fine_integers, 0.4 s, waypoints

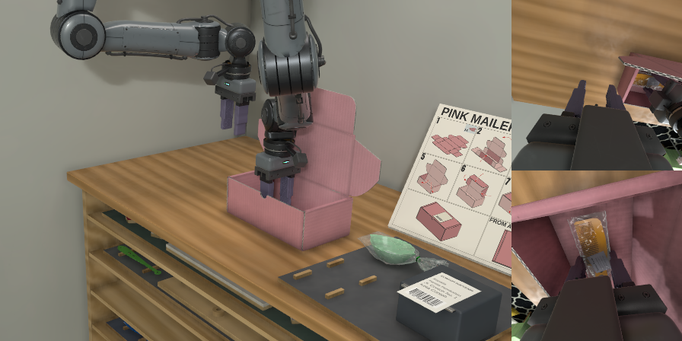R 334 -7 36, 0 0 -100, 100 -2 0, 46. L 353 175 172, 0 5 -100, -2 -100 -5, 40. Base. Camera -646 -1022 603, 63 70 -33, 75 -66 4
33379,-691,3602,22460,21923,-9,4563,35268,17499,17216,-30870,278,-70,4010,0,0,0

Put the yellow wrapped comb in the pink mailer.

33363,-661,2272,22459,21922,-3,5849,35254,17483,17213,-30867,257,-80,4010,-5,1,1
